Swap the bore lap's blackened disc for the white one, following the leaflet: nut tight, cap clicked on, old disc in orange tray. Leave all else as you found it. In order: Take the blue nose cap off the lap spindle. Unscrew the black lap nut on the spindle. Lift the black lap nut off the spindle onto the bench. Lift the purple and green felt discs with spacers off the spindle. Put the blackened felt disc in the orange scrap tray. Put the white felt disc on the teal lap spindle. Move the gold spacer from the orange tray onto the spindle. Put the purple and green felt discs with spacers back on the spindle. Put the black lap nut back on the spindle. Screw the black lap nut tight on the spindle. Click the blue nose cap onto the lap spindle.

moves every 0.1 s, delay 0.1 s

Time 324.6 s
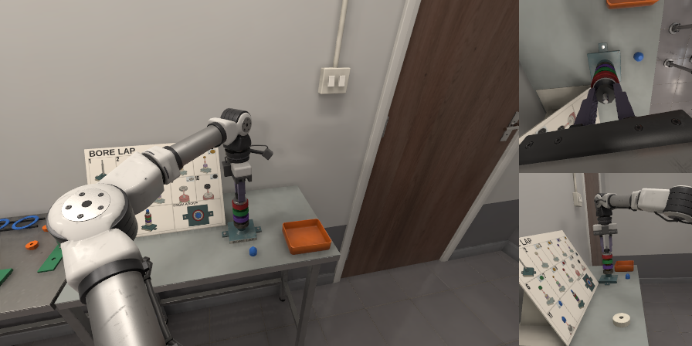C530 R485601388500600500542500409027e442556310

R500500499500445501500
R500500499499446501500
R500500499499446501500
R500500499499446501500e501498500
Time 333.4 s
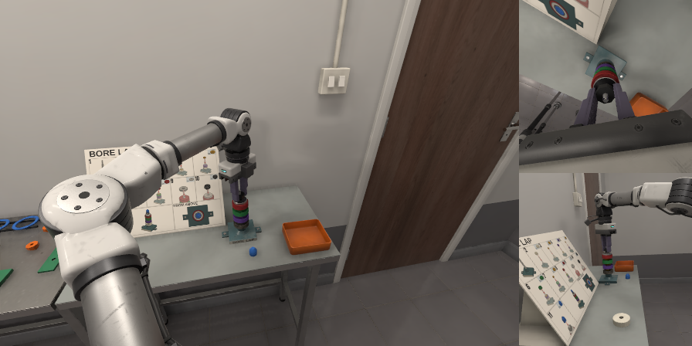C530 R484601388500600501550499586027e443551308

R501500499499443501500e501503502
R501500499499443500500
R501500500499443500500
R500500500499455500500
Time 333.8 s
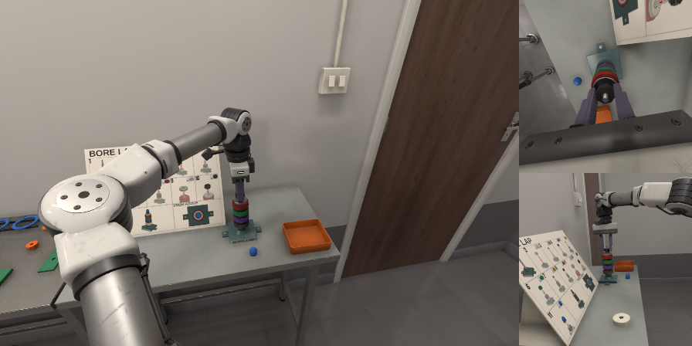C530 R485601388500600501469499595027e443551308

R500500500499477500500
hold
hold
R501500500499500500514
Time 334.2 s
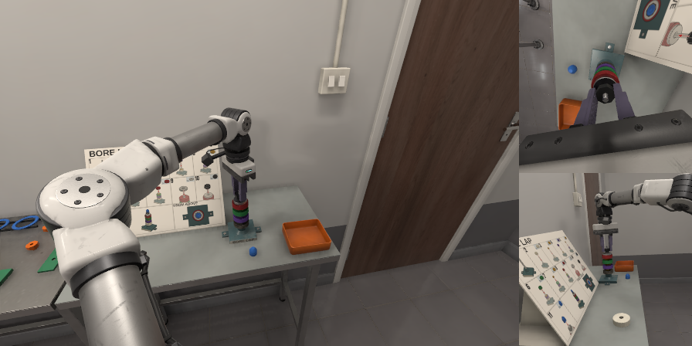C530 R484601388500600501442499581027e444549307

R501500500499500500510
hold
hold
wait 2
R499500500500504500500
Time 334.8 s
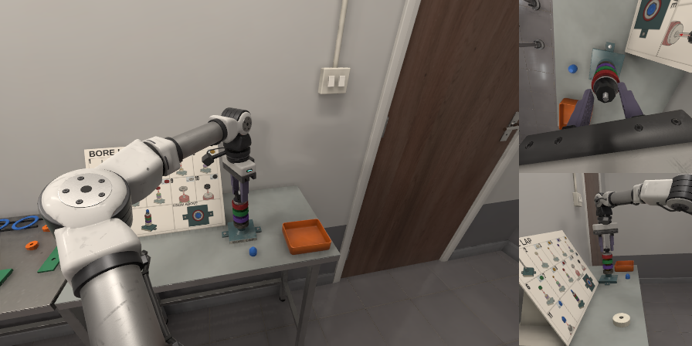C530 R485601388500600500442500581041e444549308

R500500500500522500500
R500500500500542500500
R500501500500552500500
R499501500500553500500
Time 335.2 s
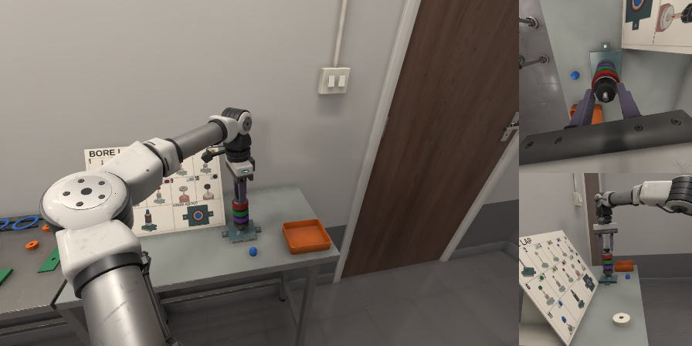C530 R485601388500600500470500595037e443550308

R500500500500553499500
R500500500500554499500e497513504
R500500500500554500500
R500500500500553500500
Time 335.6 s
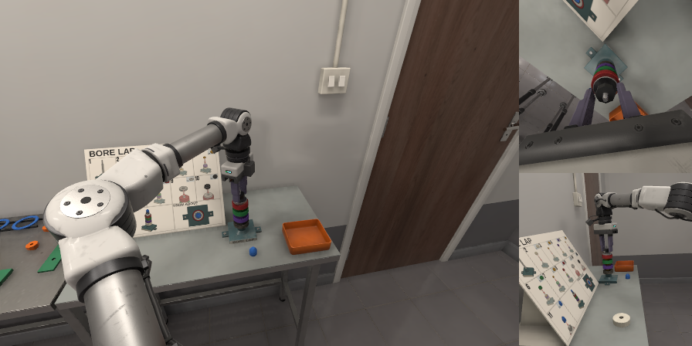C530 R484601388500600500546500589037e442555309

R500500500500553500500
R501500500500554499500
R500500500500554500500
R500500500500553500500
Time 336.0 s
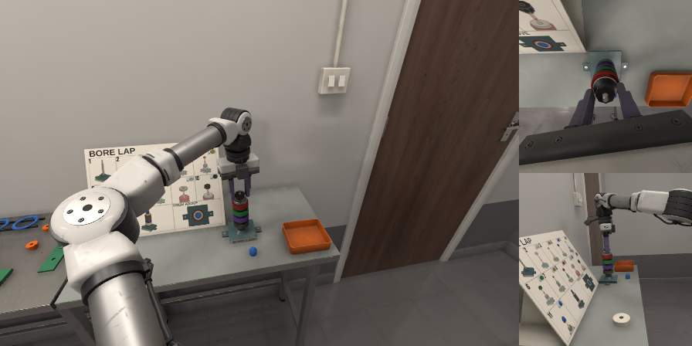C530 R485601388500600500595500530037e441559310

R500500500500553500500
R500500500500554499500
R500500500499554499500
R500500500500553500500
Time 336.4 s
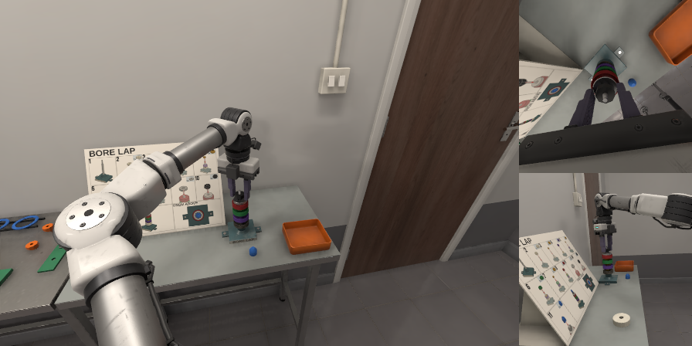C530 R485601388500600500589500454037e441561311

R501500500500553500500e500500500
R500500500500554500500e500495498
R500500500500554500500
R499500500500553500500
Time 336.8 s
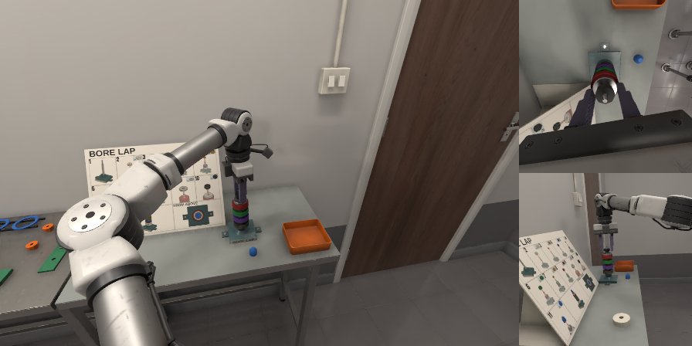C530 R485601388500600500530500405037e441562311

R500500500499553499500
R500500500499554499500
R500500500500554500500e500494498
R500501500500553500500
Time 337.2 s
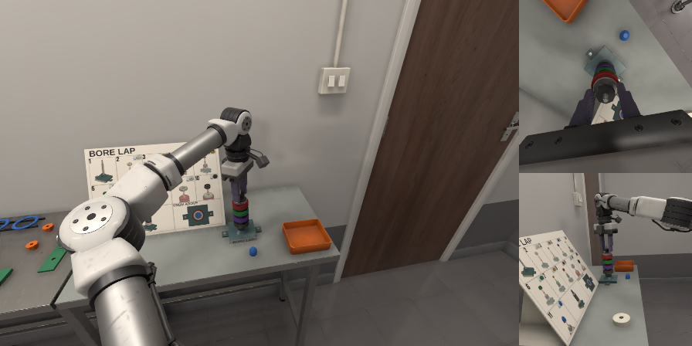C530 R485601388500600500454500411037e441564312

R500500500500553500500
R500500500500554499500
R500500500500554500500
R500500500500550500500
